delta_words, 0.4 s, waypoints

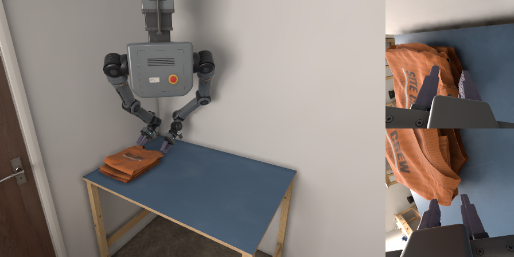R -217 822 1665, -42 64 -64, 34 77 54, 34. L -410 819 1781, -56 69 -45, 52 72 46, 34. Base. Camera 892, 0 37 93, 100 1 0

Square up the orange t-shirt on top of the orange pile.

R right 1 down 2 away 5 cw 2 open 5 L right 2 down 4 near 1 ccw 2 open 8 B500500500
